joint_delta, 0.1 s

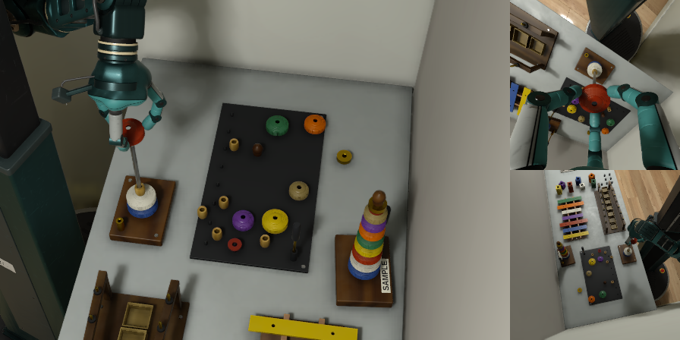R joints 94 -12 141 -37 -105 -134, 1 -216 251, 0 0 -100, 93 38 0, 46, tips 0 -32 152, 26 15 152, -28 16 152. Torso joints 830. Base. Camera -667 -820 1332, 52 28 -81, 49 -87 1

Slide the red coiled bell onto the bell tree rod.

R499487478505528522485t500508498i490494496m509494497 B500500500
